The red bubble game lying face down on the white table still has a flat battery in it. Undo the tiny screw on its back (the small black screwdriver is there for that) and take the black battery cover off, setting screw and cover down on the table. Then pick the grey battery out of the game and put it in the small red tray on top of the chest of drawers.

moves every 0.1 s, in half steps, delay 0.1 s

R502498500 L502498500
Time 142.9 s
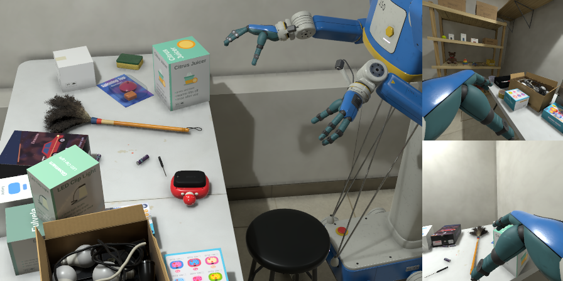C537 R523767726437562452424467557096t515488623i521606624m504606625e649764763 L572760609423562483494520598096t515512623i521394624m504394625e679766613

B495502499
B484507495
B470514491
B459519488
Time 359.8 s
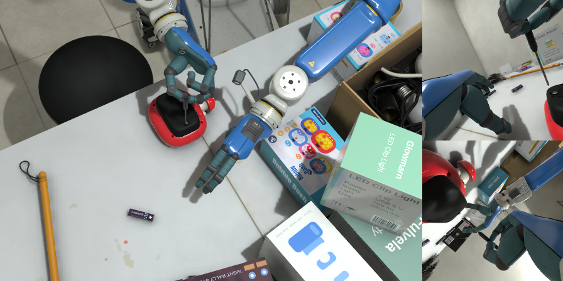C563 R508785413477510403597505478000t518534607i519552608m507544565e430779514 L520810389446576463528557577085t515503624i521403625m504403625e611768481

hold
hold
hold
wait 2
R504502506
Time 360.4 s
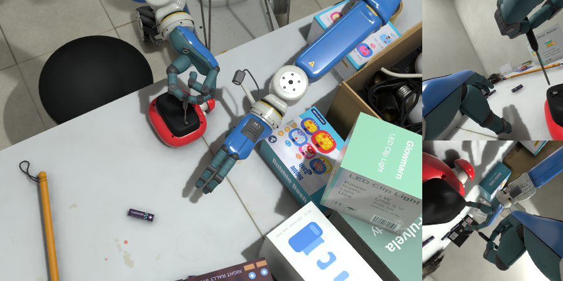C563 R508785413472510404596505473000t518534607i519552608m507544565e432782513 L520810389446576463528557577085t515503624i521403625m504403625e610768481

R507506510
R507506508
R504504506
R503506503
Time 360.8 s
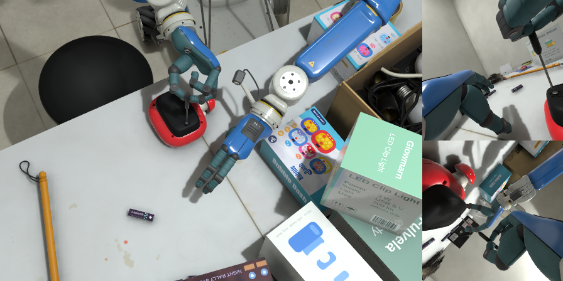C563 R509786414472510404596505473000t518534607i519552608m507544565e432783514 L520810389446576463528557577085t515503624i521403625m504403625e611768481

R501506503
hold
hold
hold
hold
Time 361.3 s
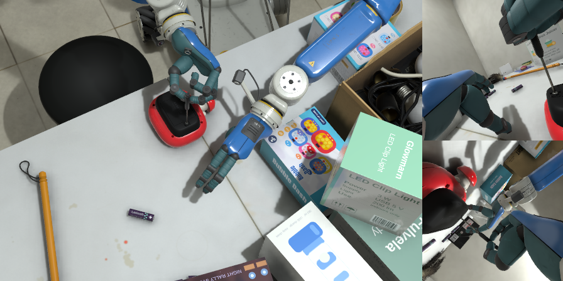C563 R509787414472510404596505473000t517534607i519552608m507544565e433784515 L520810389446576463528557577085t515503624i521403625m504403625e611768481

hold
R501504503t501509495i502491494m500500502
R501510503t502517490i503484489
Rt503525483i505479482m499500500
R500506500502498501500t504525483m500501498
R498506499502486501500i505478481m500500497
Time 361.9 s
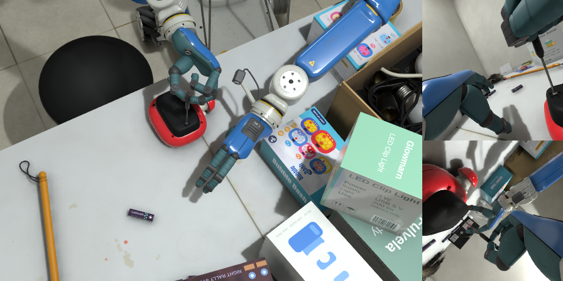C563 R509788414472510404596505473000t516535607i519552608m507544567e433785516 L520810389446576463528557577085t515503624i521403625m504403625e610768481

R496506500500470500500m500501497
R493506501500462500500t505524484
R493506501502460501500
R494506499502460501500
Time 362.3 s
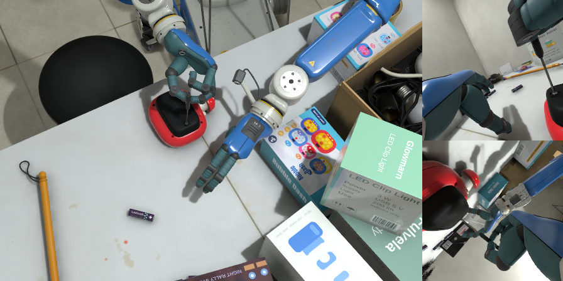C563 R509788414489509401599505489000t516535607i519552608m506545563e427776517 L520810389446576463528557577085t515503624i521403625m504403625e610768481

R494506499500460500500
R494506499500460500500
R496506500502460501500
R494506499502460501500
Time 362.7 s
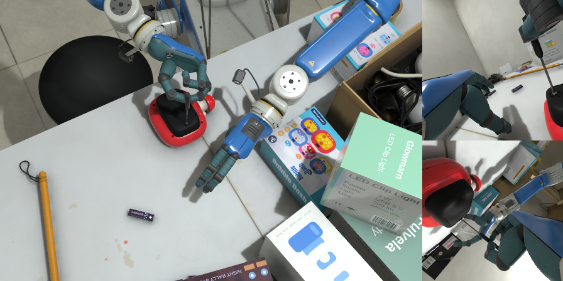C563 R509788414516509402598505517000t516535607i519552608m506545563e422766516 L520810389446576463528557577085t515503624i521403625m504403625e610768481

R495506498500460500500
R495506498500460500500
R495506498502460501500
R495506498502460501500
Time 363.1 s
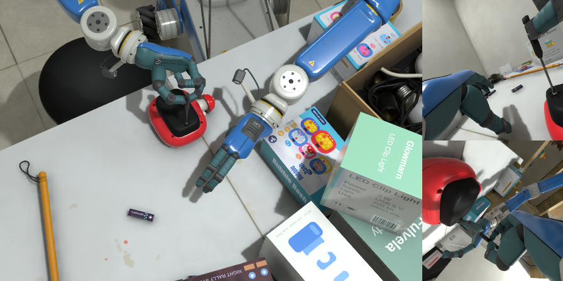C563 R509788414543509410590506544000t516535607i519552608m506545563e421759511 L520810389446576463528557577085t515503624i521403625m504403625e610768481

R495506498500460500500
R496506498500460500500
R496506498500460500500
R496506498502460501500
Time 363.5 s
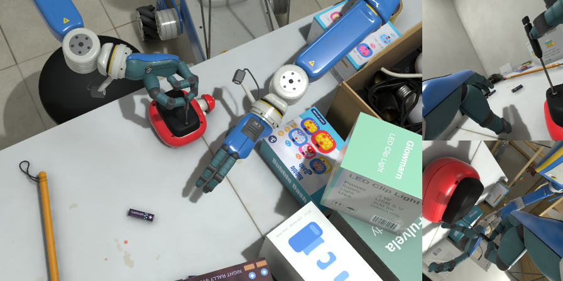C563 R509788415566510425574505567000t516535607i519552608m506545563e423757503 L520810389446576463528557577085t515503624i521403625m504403625e610768481

R496506498502460501500
R497506497502460501500
R497506497500458500500
R499508497499458502500
